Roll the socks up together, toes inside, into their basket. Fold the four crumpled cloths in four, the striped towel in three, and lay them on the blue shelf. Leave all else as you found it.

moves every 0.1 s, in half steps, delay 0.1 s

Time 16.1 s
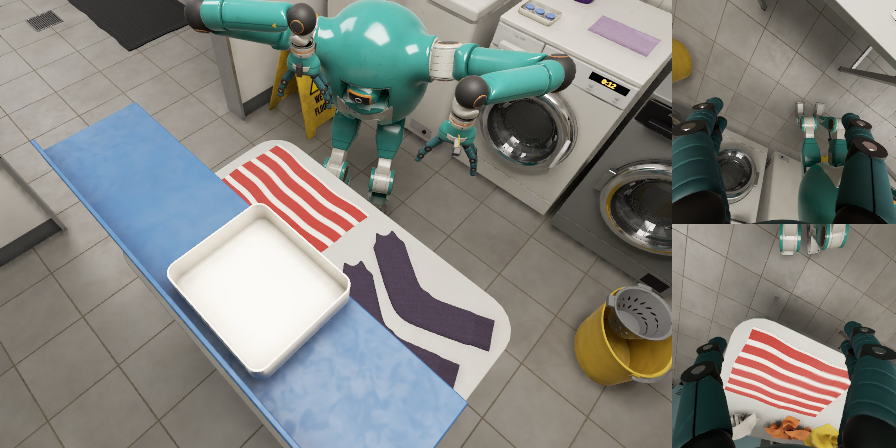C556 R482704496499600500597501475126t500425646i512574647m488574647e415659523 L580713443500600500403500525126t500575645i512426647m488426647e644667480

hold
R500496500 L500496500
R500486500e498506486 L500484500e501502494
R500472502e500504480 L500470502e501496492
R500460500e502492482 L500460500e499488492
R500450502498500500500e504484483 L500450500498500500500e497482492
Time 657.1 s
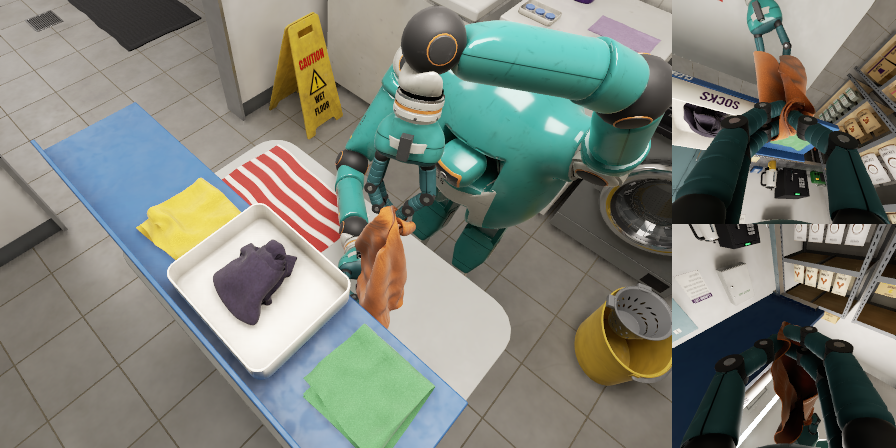C556 R519686330503464407600500504000t500491647i512507647m488505649e518729456 L524625340491594467593496464000t500512646i512495648m488497646e601590366

Ri500494499
Rt500510496i500495497m500491496
Rt500522489i500487492m500483491
Rt500532480i500479487m500474485
Rt500534477i500477486m500472483
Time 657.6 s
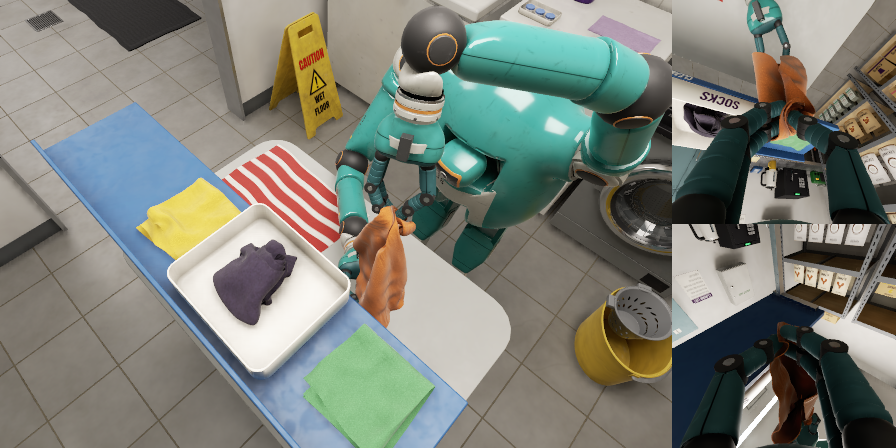C556 R519686330503464407600500504000t500491646i512504646m488505648e518729456 L524625340491594467593496464000t500512646i512495648m488497646e601590366

Rt500533478
hold
Ri500482489
hold
hold
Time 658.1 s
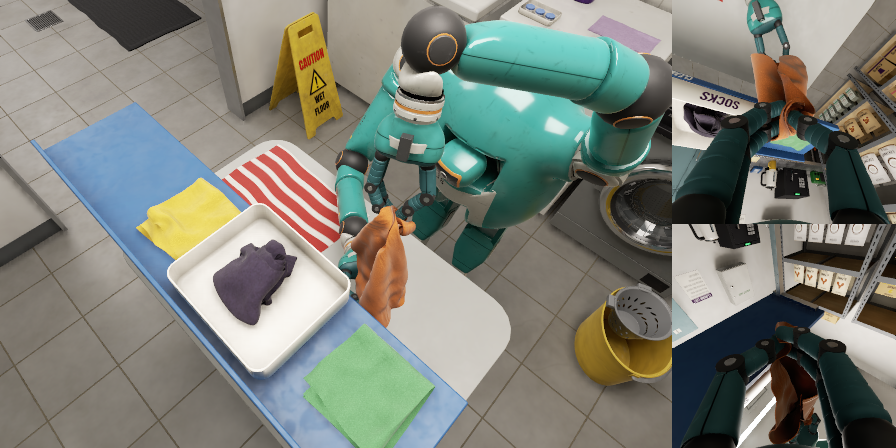C556 R519686330503464407600500504000t500493646i512499644m488505648e517729456 L524625340491594467593496464000t500512646i512495648m488497646e601590366

hold
R499500506504500502500 L504502496500506500500
R497500510508498503500 L509506491500514500500
R495500513511498505500 L511506491500518502500
R495498513511498507500 L511508491502518502500
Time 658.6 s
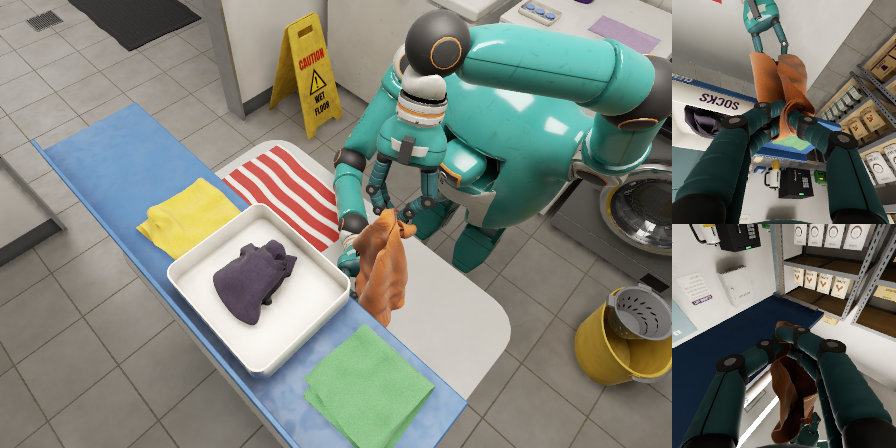C556 R518686331504466406600501504000t500493646i512499644m488505648e515728457 L525626339489594467591496459000t500512646i512495648m488497646e604589364

R495496513511498507500 L511510491502518502500
R495496511511498507500 L511510491500518502500
R495496513511498507500 L513510491500520502500
R496496515513498507500 L513510489502520502500
R496498515513498507500 L511512489502520502500
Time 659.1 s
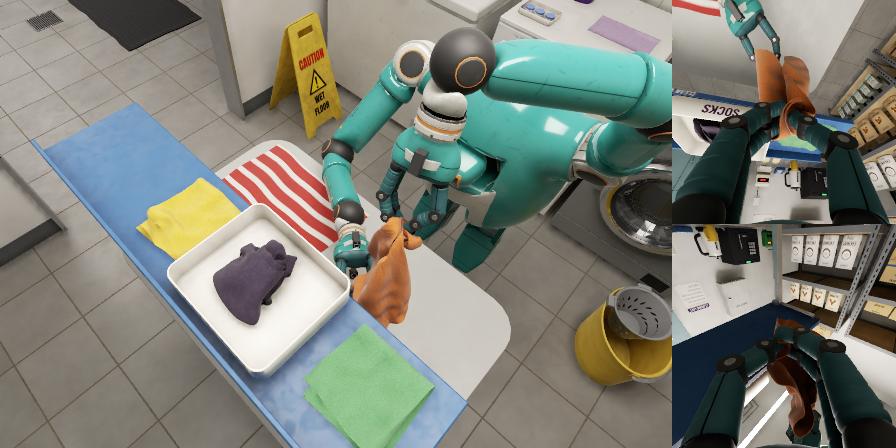C556 R517685335507476403600507506000t500493646i512499644m488505648e506723461 L528628337482594471583498444000t500512646i512495648m488497646e612589358

R493498513513498507500 L511514491500522502500
R493496513513498509500e467472512 L513514491500522502500e530516461
R494494515515498508500e465468512 L515514488502524502500
R494494517515498508500e461462514 L515518486502524502500
R494492517515498508500e457454515 L513518491502526504500
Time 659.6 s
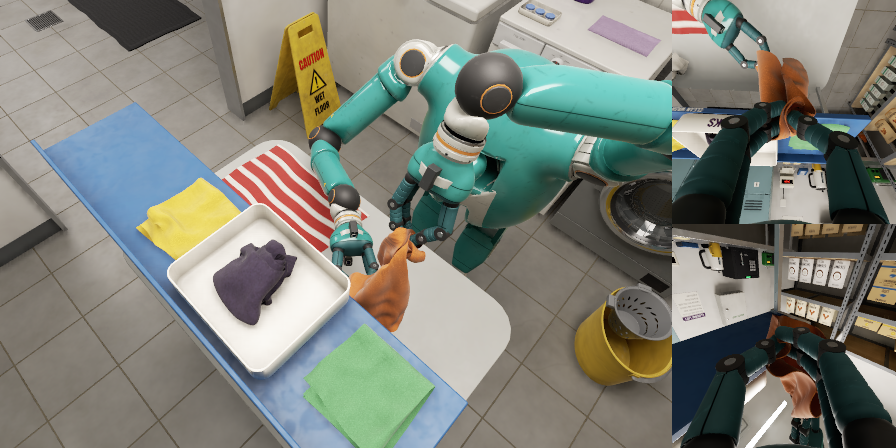C556 R516685339510490401599512509000t500493646i512499644m488505648e497716465 L531632334475594477569501428000t500512646i512495648m488497646e619592349

R494494519517498510500 L513520493502528504500
R494492519517498510500 L513522491500528502500
R492492517517498510500 L513522489500528502500
R492492517519498510500 L513524491502530502500
R492492519519496510500i500483490 L511524493502532504500
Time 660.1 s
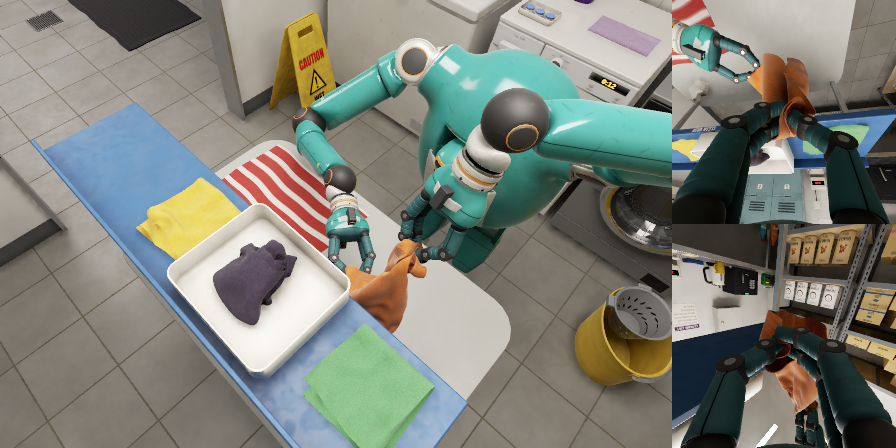C556 R514683343512506401597519513000t500493646i512498643m488505648e486702469 L535638331467593485549503413000t500512646i512495648m488497646e627596342

R492490519519496510500 L511526495502532504500
R492490519521498512500 L510528495502532504500
R492488519521498512500 L508530495502534504500
R492488519521496512500 L506530497503532506500
R492488519524496514500 L506532499501530508500
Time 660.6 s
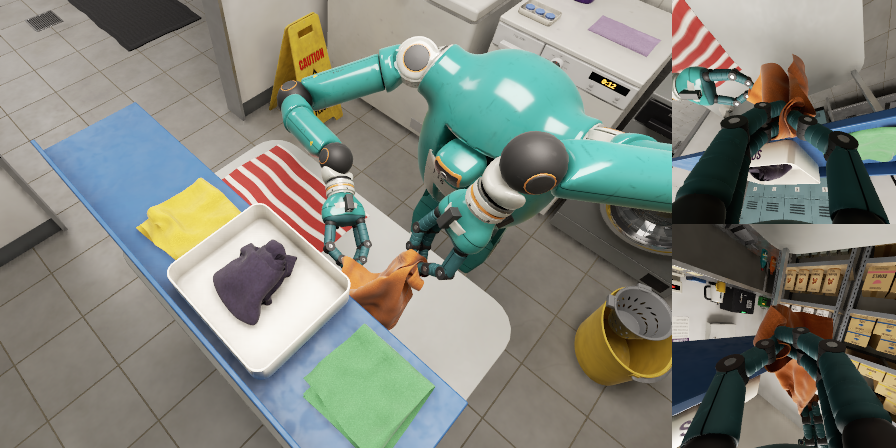C556 R512682349512526404595526519000t500493646i512498643m488505648e477683472 L537645330461592498520506402000t500512646i512495648m488497646e633603334

R492484519526496515500 L506536501502522516500
R492480521530496517500 L506538503503514524500
R492476521532496517500 L508542503503510528500
R490472521532496517500 L508544503503510528500
R490470521532496517500 L506548503503510528500
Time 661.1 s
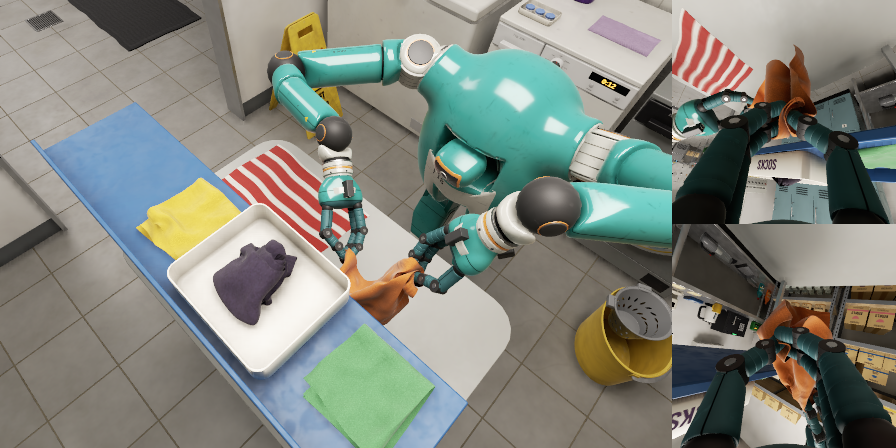C556 R509678355510551414590532530000t500493646i512498643m488505648e474662472 L539655331447584507500509400000t500512646i512495648m488497646e644612328

R490468521530496517500 L507548505503510528500e547534489
R492468519530496517500 L509548505503510526500
R494466517530496517500m500471483 L509546507505512526500
R494466515530496517500 L507548505505512526500
R493466513530496517500 L506544503503510526500
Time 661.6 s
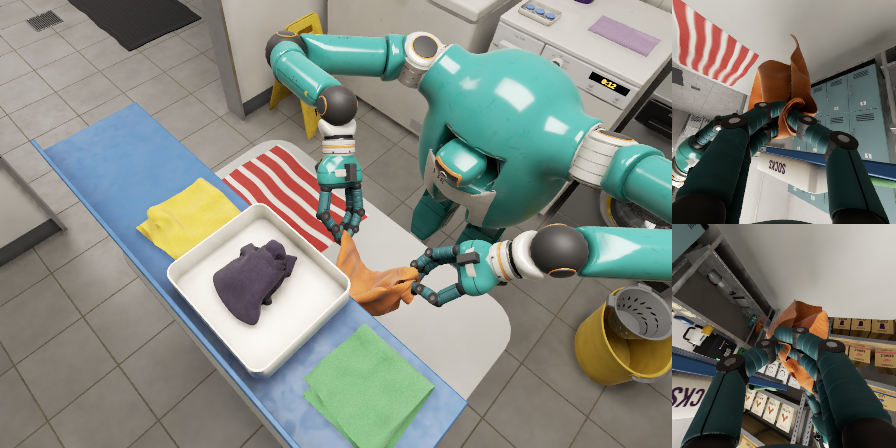C556 R507670360504572430584535541000t500493646i512498643m488505648e476647466 L540666333430570515490510401000t500512646i512495648m488497646e656622324

R495470509528496515500 L506538503503508526500
R495470507526496515500 L504536504503508526500
R496472504526498515500 L502534504503510524500
R496474502526498515500 L500530504502510520500
R498476502526498513500 L498528504502508520500
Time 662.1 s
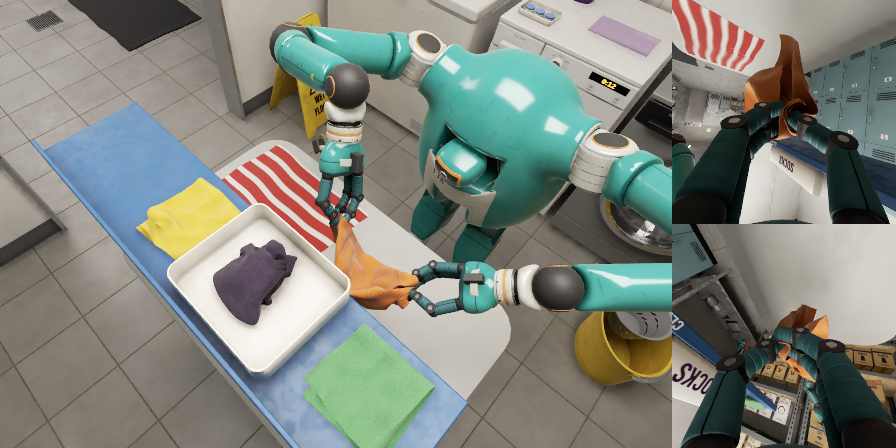C556 R505662364495587451577535553000t500494646i512498643m488505648e480635455 L541676334417551523479509403000t500512645i512495648m488497646e663634321

R498476502524496514500 L495526509502508520500
R498476500522496514500 L491524513502508518500
R498478500521498512500 L487522513502506518500
R498480500521498512500 L487522513502506516500
R498480500519498512500e531464472 L488520515502506516500
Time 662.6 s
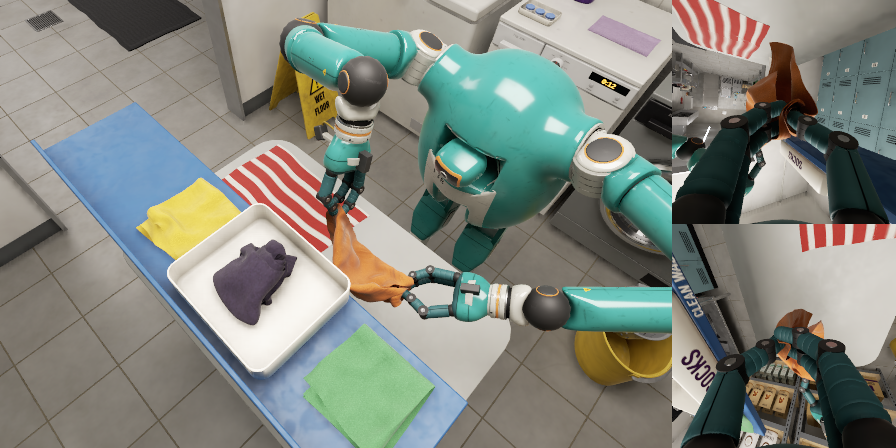C556 R504655365484595473571530563000t500494646i512498643m488505648e487627444 L540684337411534531470507405000t500512645i512495648m488497646e664647318

R498480500517498512500e534456478 L486516516502506516500
R498480500517498510500e534458482 L486516516502504514500
R500480498517498510500e536462482 L486514516502504514500
R500482498517498510500e538462484 L486516516502506514500
R500482498515498510500e536468482 L485516514502506514500
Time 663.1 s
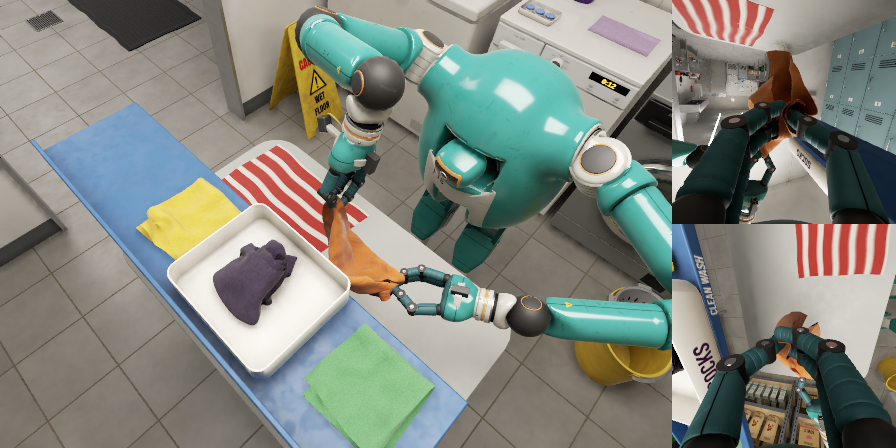C556 R503650365475596490567525570000t500494646i512498643m488505648e496617438 L536688341409522535465504406000t500512645i512495648m488497646e662663317

R500482498515498508500e534476480 L485514514502504514500
R498486498515498508500e532482478 L486516516501504512500
R500484498513498509500e532482478 L485510514501504510500
R500490498509500505500e521490488 L491506509501502506500
R500496500 L498502502
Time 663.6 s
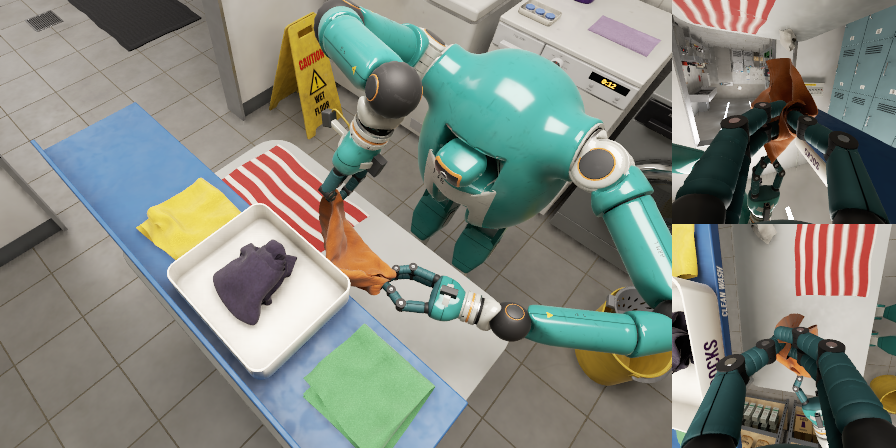C556 R502645365467595503564520574000t500494646i512498643m488505648e505610433 L532692345409511540460500408000t500512645i512495648m488497646e659678318

L500498500
hold
hold
hold
hold
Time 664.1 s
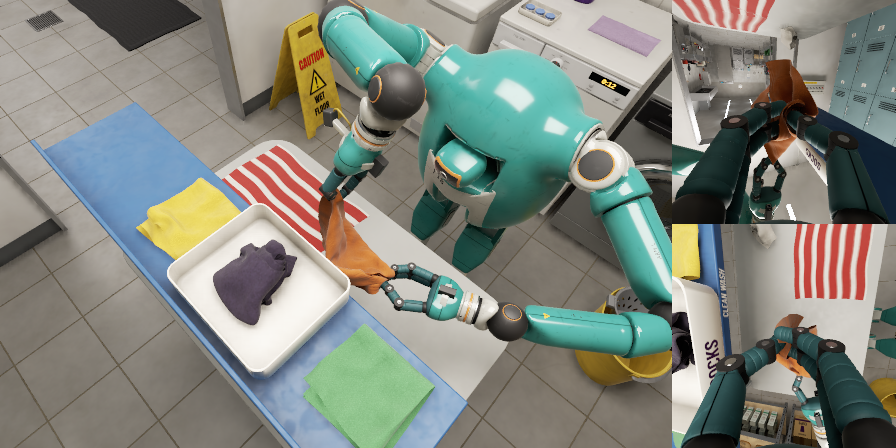C556 R502644365467594504564519574000t500494645i512498643m488505648e506609432 L532692345409510540460500408000t500512645i512495648m488497646e659679318

Lm500522487
Lt500475486i500520489m500515491
Lt500495495i500500496m500497498
Lt500512500i500482499m500480501
Lt500516500i500478499m500477501
